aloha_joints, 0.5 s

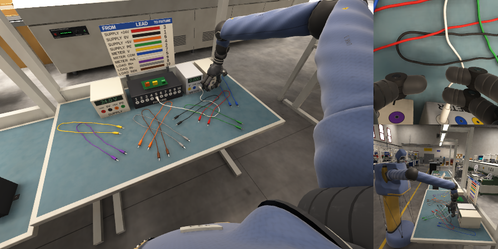R joints 107 39 -125 73 -66 29 14, 904 -394 66, -5 19 -98, -36 91 19, 21, tips 0 -23 159, 15 21 160, -15 20 160. Torso joints 681. Base. Head -15 48. Camera 134 -27 645, 64 -17 -75, -26 -97 0
[1.861, 0.689, -2.182, 1.282, -1.152, 0.509, 0.239, 0.14, 0.000, -0.023, 0.159, 0.015, 0.021, 0.160, -0.015, 0.020, 0.160, 0.681, 0.000, 0.000, 0.000, -0.260, 0.837]

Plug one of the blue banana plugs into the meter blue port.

[1.950, 0.638, -2.371, 1.292, -1.182, 0.602, -0.578, 0.14, 0.000, -0.023, 0.159, 0.015, 0.021, 0.160, -0.015, 0.021, 0.160, 0.681, 0.000, 0.000, 0.000, -0.260, 0.837]
